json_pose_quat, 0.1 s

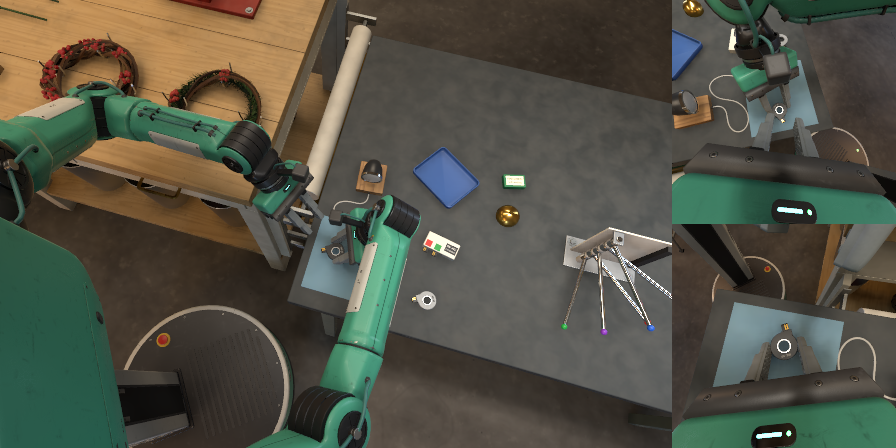R 528 136 898, -49 13 -86, 26 97 0, 38. L 487 181 1013, 36 -53 -77, -83 -56 0, 29. Camera 428 -118 1850, 12 31 -94, 94 -35 0
{"right": {"position": [0.528, 0.136, 0.898], "rotation": [0.262, -0.127, -0.956, -0.033], "gripper": 0.038}, "left": {"position": [0.487, 0.181, 1.013], "rotation": [0.159, 0.829, -0.444, 0.302], "gripper": 0.029}}

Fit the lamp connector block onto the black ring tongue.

{"right": {"position": [0.528, 0.136, 0.903], "rotation": [0.262, -0.129, -0.956, -0.036], "gripper": 0.029}, "left": {"position": [0.487, 0.182, 1.012]}}
